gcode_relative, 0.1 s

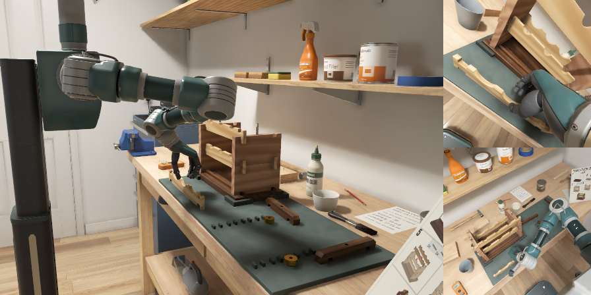R 392 33 81, -1 1 -100, 99 12 -1, 26, tips 15 26 125, 21 68 126, 4 67 125, -13 68 121, -27 70 109. Base. Camera -15 -1171 448, 41 89 -21, 91 -42 1

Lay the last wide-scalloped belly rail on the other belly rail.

G91 G1 X0.3 Y0.1 Z-1.5 A0.0 B0.0 C0.0 S26.2
